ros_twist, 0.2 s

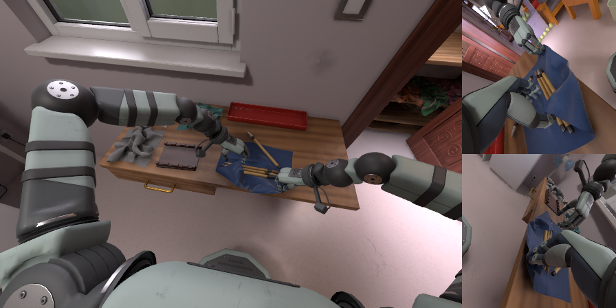R 397 -116 851, -1 1 -100, 34 94 0, 0, tips 12 35 106, 18 43 106, 4 42 106, -10 39 102. L 475 62 865, 0 0 -100, -7 100 0, 45, tips 13 -11 105, 18 -68 105, 3 -68 105, -10 -69 102. Base. Head 10 55. Camera 126 12 1410, 56 10 -82, 17 -98 0

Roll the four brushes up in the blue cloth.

right_twist: {linear: {x: 0.000, y: 0.000, z: 0.000}, angular: {x: 0.00, y: 0.00, z: 0.00}}
right_gripper: {position: 0.000}
right_thumb: {thumb_x: 0.000, thumb_y: 0.000, thumb_z: 0.000}
right_index: {index_x: 0.000, index_y: 0.000, index_z: 0.000}
right_middle: {middle_x: 0.000, middle_y: 0.000, middle_z: 0.000}
right_ring: {ring_x: 0.000, ring_y: 0.000, ring_z: 0.000}
left_twist: {linear: {x: 0.009, y: 0.003, z: -0.008}, angular: {x: 0.00, y: -0.03, z: -0.07}}
left_gripper: {position: 0.045}
left_thumb: {thumb_x: 0.000, thumb_y: 0.000, thumb_z: 0.000}
left_index: {index_x: 0.000, index_y: 0.000, index_z: 0.000}
left_middle: {middle_x: 0.000, middle_y: 0.000, middle_z: 0.000}
left_ring: {ring_x: 0.000, ring_y: 0.000, ring_z: 0.000}
cmd_vel: {linear: {x: 0.000, y: 0.000}, angular: {z: 0.00}}
head: {pan: 0.00, tilt: 0.00}
